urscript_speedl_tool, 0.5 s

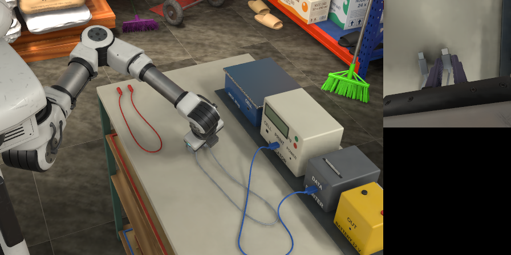R 40 977 1143, 3 83 56, 73 -39 55, 20. Base. Camera 999, 0 63 78, 100 0 0

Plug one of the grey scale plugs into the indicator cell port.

speedl(in_tool([-0.005, 0.007, 0.011, 0.59, -0.01, 0.28]), a=5)
rq_move(209)
set_base([0.000, 0.000, 0.000])
